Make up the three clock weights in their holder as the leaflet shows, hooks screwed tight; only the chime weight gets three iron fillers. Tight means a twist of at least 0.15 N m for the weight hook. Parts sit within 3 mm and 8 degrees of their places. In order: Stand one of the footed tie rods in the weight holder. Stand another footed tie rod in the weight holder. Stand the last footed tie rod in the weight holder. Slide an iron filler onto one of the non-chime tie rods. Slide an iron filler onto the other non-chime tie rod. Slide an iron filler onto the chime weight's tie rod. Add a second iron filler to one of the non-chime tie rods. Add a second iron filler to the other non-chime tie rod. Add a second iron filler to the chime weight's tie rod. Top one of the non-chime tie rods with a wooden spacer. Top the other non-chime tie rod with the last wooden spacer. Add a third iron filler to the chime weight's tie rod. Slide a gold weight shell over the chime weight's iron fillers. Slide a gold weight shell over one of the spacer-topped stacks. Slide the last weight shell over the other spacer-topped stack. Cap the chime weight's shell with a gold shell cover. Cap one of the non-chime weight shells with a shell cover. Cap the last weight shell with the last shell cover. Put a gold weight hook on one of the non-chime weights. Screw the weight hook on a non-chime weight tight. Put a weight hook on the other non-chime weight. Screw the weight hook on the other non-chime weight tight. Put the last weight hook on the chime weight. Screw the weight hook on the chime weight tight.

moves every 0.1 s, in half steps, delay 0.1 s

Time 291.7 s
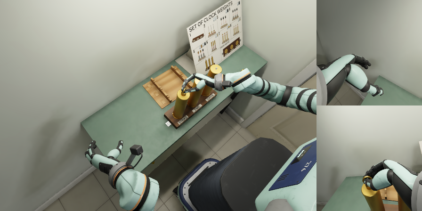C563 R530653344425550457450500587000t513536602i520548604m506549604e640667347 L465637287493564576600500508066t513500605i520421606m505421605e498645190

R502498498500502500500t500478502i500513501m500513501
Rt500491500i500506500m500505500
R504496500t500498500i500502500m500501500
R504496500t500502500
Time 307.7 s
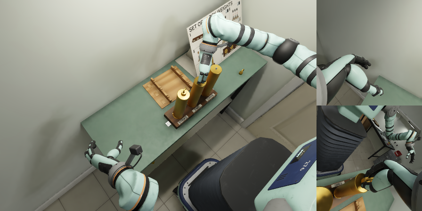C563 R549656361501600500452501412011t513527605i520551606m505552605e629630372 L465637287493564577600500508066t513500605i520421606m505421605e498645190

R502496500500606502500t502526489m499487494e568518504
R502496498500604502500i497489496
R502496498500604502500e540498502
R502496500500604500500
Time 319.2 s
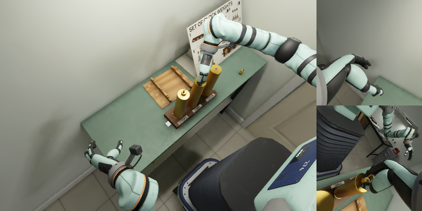C563 R549656361501600500447500415011t512527604i520550605m505551605e629627373 L465637287493564576600500508066t513500605i520421606m505421605e498645190

R504494498500606502500
R502494498502606502500
R504494498500604500500e542494504
R504494498500604502500
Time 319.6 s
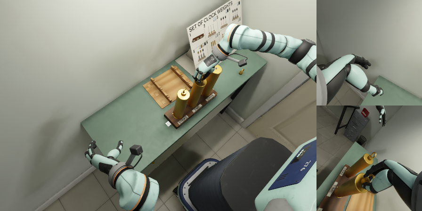C563 R549656361501600500402501479011t511527604i520550605m505551605e642629374 L465637287493564577600500508066t513500605i520421606m505421605e498645190

R504494498500606502500
R504494498500606502500e474486505
R502494498500604500500
R502494498500604500500
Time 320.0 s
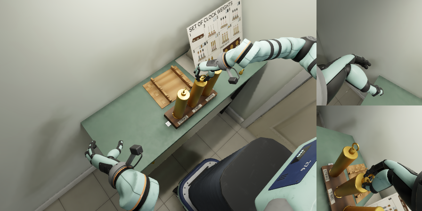C563 R549656361500600499412501548011t512527604i521550605m505551605e641627375 L465637287493564576600500508066t513500605i520421606m505421605e498645190

R502494498502606500500t505523490i497488495
R502494498502598500500t504518494i498491497m499491496
R502492500502560498500t501506498i499497499m500497499
R504492500502512498500t499499500i501500500m500501500
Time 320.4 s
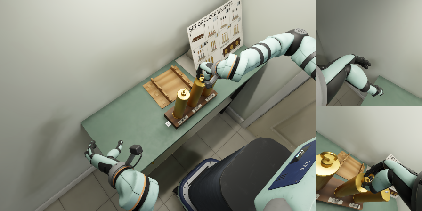C563 R549656361500600499469501595012t513527604i520551606m505551605e623617374 L465637287493564576600500508066t513500605i520421606m505421605e498645190

R504494498500458500500t499499500i500501500m501502500
R504496498500416500500t499499500i500501500m500502500
R506496500500400500500t499498500i499502500m500502500
R504498500500396502500t500494499i500505499m500505499
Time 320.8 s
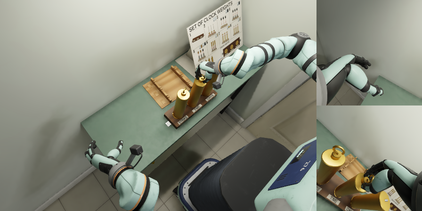C563 R549656361501600500426501567017t512525604i521555606m505554606e634625375 L465637287493564576600500508066t513500605i520421606m505421605e498645190

R502498500500394502500t501494500i499506499m500506499
R502498500500396502500t501496500i499506499m500504500e536520496
R500498500498396502500i499502500
R500498500498396502500
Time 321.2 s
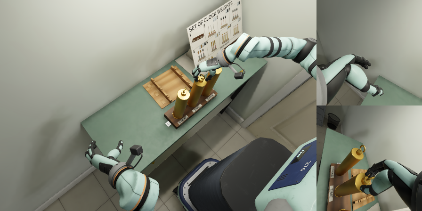C563 R549656361501600500400501493028t512520604i520561605m505560605e642629374 L465637287493564577600500508066t513500605i520421606m505421605e498645190

R502498500498396500500e466506494
R502496498498396500500t500503500i500498500m500497500
R500496496498396500500t500505500i500496500m500494500
R500498496500396500500i500495500
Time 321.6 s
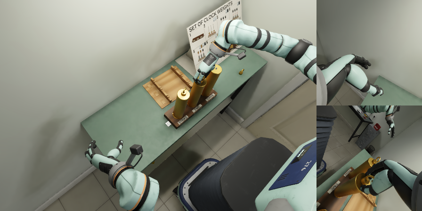C563 R549656361500600500429500430025t512521604i520559605m505558606e636629373 L465637287493564576600500508066t513500605i520421606m505421605e498645190

R502498498500396500500t500504500i500496500m500494499
R502496498500404498500t500503500i500495500m500494499
R502496498500440498500t500503500i500495500m500499500
Rt500499500i500495500
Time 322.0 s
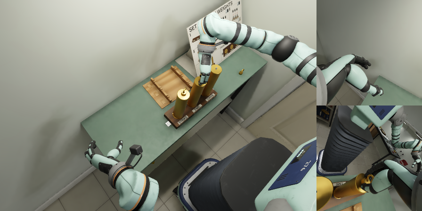C563 R549656361499600500493499400016t513524605i520553605m505552605e619623371 L465637287493564576600500508066t513500605i520421606m505421605e498645190

hold
Rt500510498i500497499m500495498
R502496500t501519494i499493497m500490496
Rt502518494i499493497
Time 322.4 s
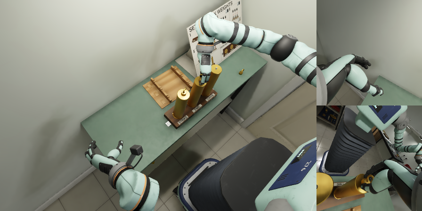C563 R549656361500600500497500400013t513526604i520550605m505552605e617622371 L465637287493564576600500508066t513500605i520421606m505421605e498645190

R502496498500522500500i498492497m499490496
R504496498500566500500m499490496
R504496498500594500500e573538512
R504496500500602502500t501518494i499491497
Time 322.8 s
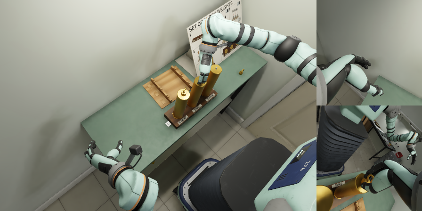C563 R549656361501600500455500411012t513526604i519550605m505551605e627627373 L465637287493564577600500508066t513500605i520421606m505421605e498645190

R502496500500604502500t501520493i499490497m500490496
R502496500500604500500t502522491i498489496m500488495
R504496500500604500500t502523491m499487494e552500503
R504496500500606502500m499487494
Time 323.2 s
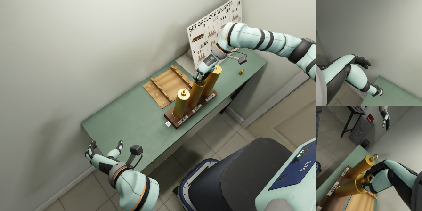C563 R549656361501600500408501460011t512527604i520550605m506552606e639628374 L465637287493564577600500508066t513500605i520421606m505421605e498645190

R504496500500604502500t503523491
R502496500500604502500e486488503
R502496500502604500500
R502496500502604500500
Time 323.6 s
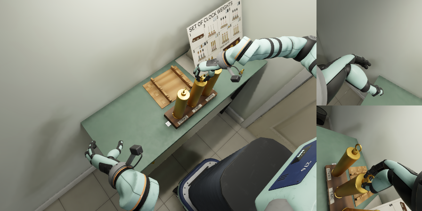C563 R549656361501600499412501547011t512527604i519550605m505551606e639625375 L465637287493564576600500508066t513500605i520421606m505421605e498645190

R502496500502606500500
R504496500502606500500
R504494500502580500500t501512496i499494498m500493497
R502494500502536498500t499500500i500500501m500500501
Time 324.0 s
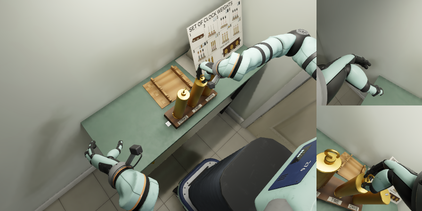C563 R549656361499600500466500594012t513527604i519550605m505551605e624617374 L465637287493564576600500508066t513500605i520421606m505421605e498645190

R504496500500484498500t500499500i500501500m500501500
R506498500500434500500t500499500i500501500m500501500
R508498500500406500500t500498500i500502499m500502499
R506498500500396500500t500498499i500502499m500503499
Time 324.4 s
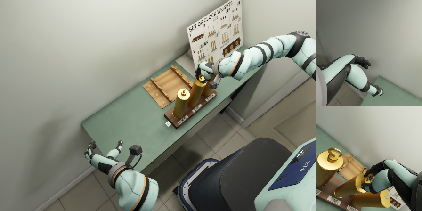C563 R549656361500600499440501580016t513525605i520553606m505553606e628621374 L465637287493564577600500508066t513500605i520421606m505421605e498645190

R502498500500396502500t500494500i499505499m500506499
R502496500502396502500t500495500i500506499m500506499e546522497
R502496500502396502500t500497500i500505500m500503500
R502496502500396502500t500499500i500501500
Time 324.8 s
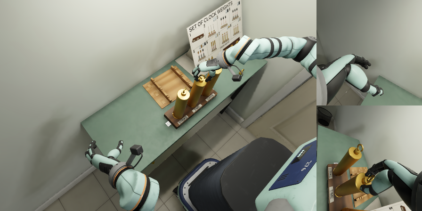C563 R550656361501600500401501514027t513520604i520559605m505559605e642627375 L465637287493564577600500508066t513500605i520421606m505421605e498645190

R502496502498396502500e478510497
R500496500498396502500i500499500
R500496500500396502500t500505500i500496500m500495500
R502496500500394500500
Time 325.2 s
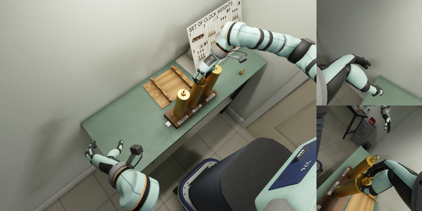C563 R549656361500600500421500439027t513519604i520559605m505559605e638629374 L465637287493564576600500508066t513500605i520421606m505421605e498645190

R502496498500394500500i500496500m500495500
R500496496500396500500t500504500i500496500m500495500
R500496498500420500500i500496500m501500500
R502496500500462500500t500499500i500496500m500501500
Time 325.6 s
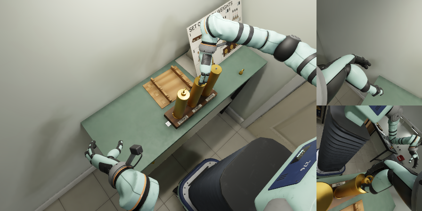C563 R549656361500600500491499400016t513524605i520553605m505553605e619622371 L465637287493564576600500508066t513500605i520421606m505421605e498645190

Ri500496500m500502500
Rt500502500i500501500m500499500
Rt501509498i500498499m500495499
Rt501513497i499496499m500494498
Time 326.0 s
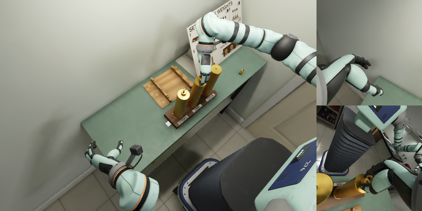C563 R549656361500600500496500400015t513525605i520552605m506554605e618622371 L465637287493564576600500508066t513500605i520421606m505421605e498645190

hold
R500500500t501512496i499495498m499494497
Rt501514495i499494498m499493497
Rt501516494i499492497m499492497
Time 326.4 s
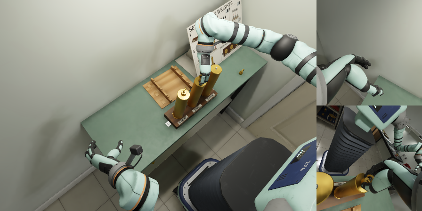C563 R549656361500600500496500400012t513527604i520551605m505553605e617622371 L465637287493564576600500508066t513500605i520421606m505421605e498645190

R502498498t501518493i499491497m500491496
Rt501518493
R502498498500506500500t501519493i498491497m500490496
R502498498500544500500t501520492
R502498498500584500500i498491497e565534512
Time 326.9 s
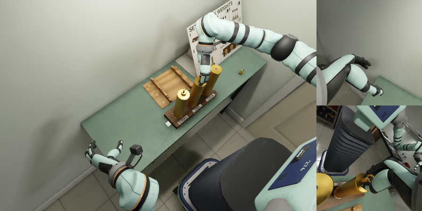C563 R549656361500600500489500401012t513527604i520551605m505552605e618622371 L465637287493564576600500508066t513500605i520421606m505421605e498645190

R504498500500600500500t502522491i498490496m499489496
R504498500500602500500
R502498500500602502500e568514506
R502498500500602502500
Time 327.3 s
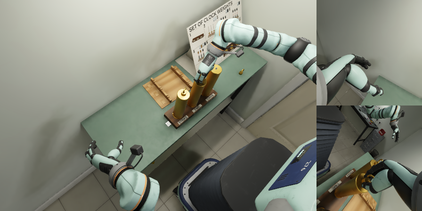C563 R549656361501600500417501444011t513528604i519551605m504552605e637628374 L465637287493564577600500508066t513500605i520421606m505421605e498645190

R502498500500602500500e542494504
R502498500500602500500
R502498500500602500500
R502498500500602500500e474490501
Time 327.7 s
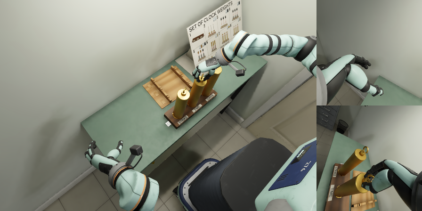C563 R549656361501600500402501519011t513528604i519551605m504552605e642625375 L465637287493564577600500508066t513500605i520421606m505421605e498645190

R502498500500602502500
R502498500500602502500
R502498500500604500500t501521492
R502496500500596498500t500516494i499492497m500492496
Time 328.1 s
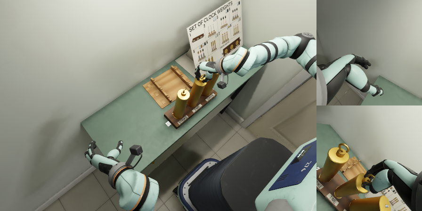C563 R549656361499600499445500583011t513528604i519551605m504552605e630621375 L465637287493564576600500508066t513500605i520421606m505421605e498645190

R502496500502558498500t500506498i500497499m500497499
R504496500502512500500t501500500i500501500m500501500
R506498500500460500500t501499500i500502500
R506498500498418498500t500499500i499502500m500502500
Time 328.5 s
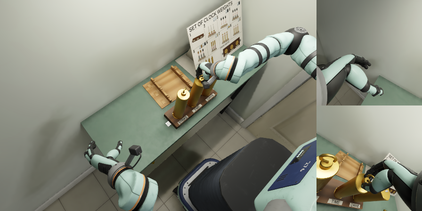C563 R549656361500600500455500589015t513526604i520552605m504553605e627619374 L465637287493564577600500508066t513500605i520421606m505421605e498645190

R506498502498400500500t500498500i499502500m500503500
R504498502500396502500t499495500i500505500m500506500
R502496500500396502500t499494500i500506500m501505500
R502496500500396502500t500496500i501505500m501503500
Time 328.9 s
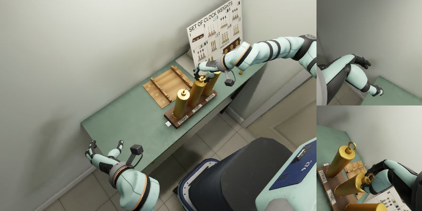C563 R549657361501600500409501542022t513523604i519557605m504557605e638625375 L465637287493564576600500508066t513500605i520421606m505421605e498645190

R500496500500396502500t500498500i501502500e514514497
R500496500498396502500i501500500
R502498500498398502500
R500496502498398502500t500503500i500498500m500497500e448506495
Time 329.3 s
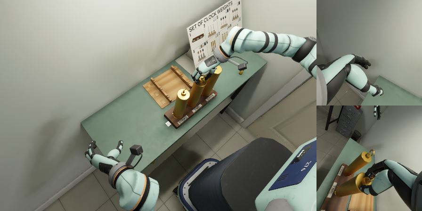C563 R549657361501600501410501455027t513520604i520560605m505559605e640627374 L465637287493564576600500508066t513500605i520421606m505421605e498645190

R500496500498398500500t500504500i500496500m500495500
R500496498498398500500t500504500i500496500
R500494498500398500500t500504500i500496500m500495500
R502494498500404502500t500503500i500496500m500495500
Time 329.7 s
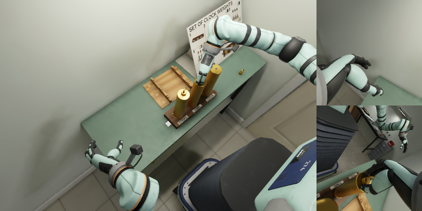C563 R549657361500600500459500409019t513523604i520556605m505555605e629626373 L465637287493564576600500508066t513500605i520421606m505421605e498645190

R502494498500442500500t500503500i500496500m501500500
R502496498500480500500t500501500i500496500
Rt500499500i500496500
Ri500495500m500501500
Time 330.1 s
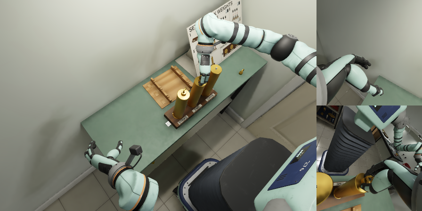C563 R549656361500600500495500400016t513524605i520551605m506554605e618622371 L465637287493564576600500508066t513500605i520421606m505421605e498645190

R502498500500508500500t500505499i499499499m499497499
R502498500500544498500t500510497i499497498m499495498
R502498500500584498500t501512497i498496498m499494498
R504496500500600502500t501512497i499495498
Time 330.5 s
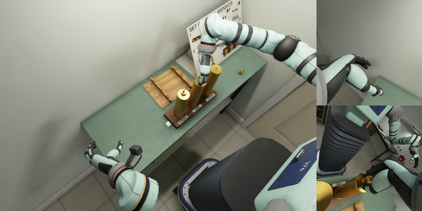C563 R549657361501600500471500404013t512526604i520551605m505552605e621623372 L465637287493564577600500508066t513500605i520421606m505421605e498645190

R504496500500602502500t502513496i499494498m500494498e578524508
R502496500500602502500t502515495i499492497m500492497
R502496500500602502500t503517494i498491497m500491496
R502496498500602502500t503519493i497489497m500490496e542492504
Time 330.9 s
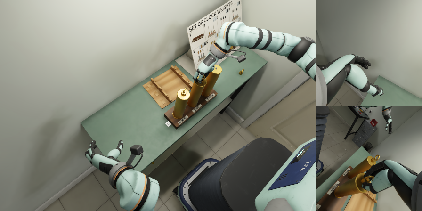C563 R549657361501600500412501453011t512528604i521551605m505552605e638627374 L465637287493564577600500508066t513500605i520421606m505421605e498645190

R502496498500600500500t503521492i497489496m500489495
R502496500500600500500
R502496500500602500500e474490501
R504496500500602500500
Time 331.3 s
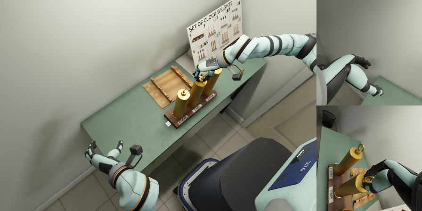C563 R549657361501600500404501529011t512527604i520550605m505552605e642624375 L465637287493564576600500508066t513500605i520421606m505421605e498645190

R502496500502602500500
R502496500502604500500
R502496500502596500500t503516494i499492497m499492496
R502494500502558498500t501506498i500497499m500497499
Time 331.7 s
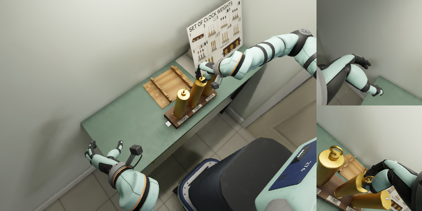C563 R549657361499600500460500592011t512527604i520550605m505552605e625617374 L465637287493564576600500508066t513500605i520421606m505421605e498645190

R504496500502512498500t500499500i500501500m500501500
R506496500500460498500t500499500i499502500m500502500
R506496500498418498500t500499500i499502500m500502500
R504498500498402500500t500498500i500502500m500502500
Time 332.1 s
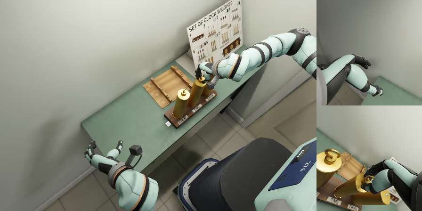C563 R549657361501600500439501580016t512525604i520553605m505554605e631621375 L465637287493564577600500508066t513500605i520421606m505421605e498645190

R504498500500398502500t500495500i500505500m500505500
R502498500500396502500i500506500
R502498500500398502500i500506500
R502496500498398502500i500502500e516514497
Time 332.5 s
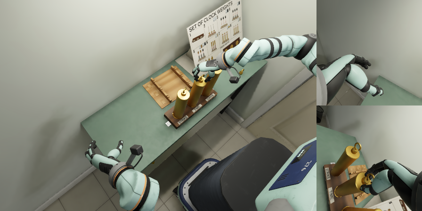C563 R549657361501600500403501523025t512521604i520558605m505558605e641625375 L465637287493564577600500508066t513500605i520421606m505421605e498645190

R502496500498398502500t501499500
R500498500498398502500
R500496500498398500500t501503500i500497500m500498500
R500496498498398500500t500505500i500495500m500496500
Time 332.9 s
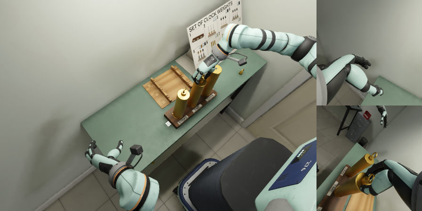C563 R549657362501600500420501440026t513520604i520559605m505558605e637626374 L465637287493564576600500508066t513500605i520421606m505421605e498645190

R500496496500398500500i500495500m500496500
R502496496500400500500t500504500i500495500m500496500
R502496498500406500500t500504500i500495500m500496500
R500496498500442500500t500504500i500495500m500501500
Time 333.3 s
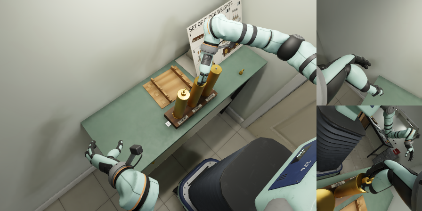C563 R549657361500600500475500403016t513525604i520553605m505554605e625624373 L465637287493564576600500508066t513500605i520421606m505421605e498645190

R502496498500480500500t500499500
Rt500508497i499496498m500496498
Rt501518494i498492497m500491497
R502498500500508498500t501517494
